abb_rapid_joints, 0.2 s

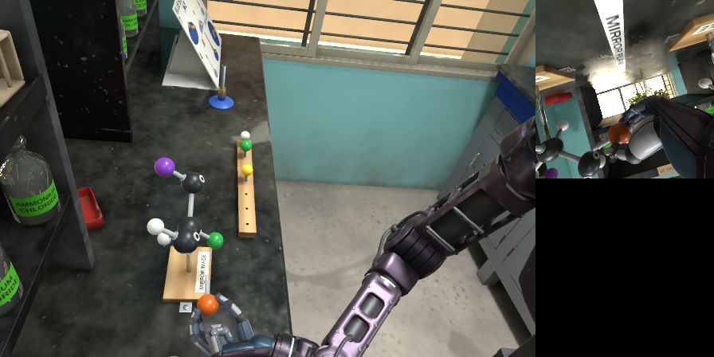R joints 13 14 -58 84 -78 -68 -19, 494 -96 143, 64 -69 34, 76 52 -40, 26, tips 13 19 104, 20 58 105, 5 57 105, -8 36 47, -18 35 43. Torso joints 872. Base. Camera 466 238 727, -6 -75 -66, -99 -4 13
MoveAbsJ [12.6,14.4,-57.7,84.3,-77.7,-68.0,-19.3], vmax, fine, tool0;
g_MoveTo 26.1;
Set_thumb [12.9,19.2,104.1];
Set_index [20.0,58.5,105.2];
Set_middle [5.2,57.4,104.7];
Set_ring [-8.2,35.6,47.0];
Set_little [-18.2,34.7,42.8];
Set_torso [872.4];
Set_base [0.0,0.0,0.0];

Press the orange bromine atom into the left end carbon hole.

MoveAbsJ [17.3,10.2,-59.7,70.1,-85.7,-70.6,-16.3], vmax, fine, tool0;
g_MoveTo 11.5;
Set_thumb [13.9,33.8,100.3];
Set_index [18.9,50.1,103.3];
Set_middle [5.2,52.1,102.8];
Set_ring [-8.3,35.8,46.8];
Set_little [-17.9,34.7,42.8];
Set_base [0.0,-0.1,0.0];
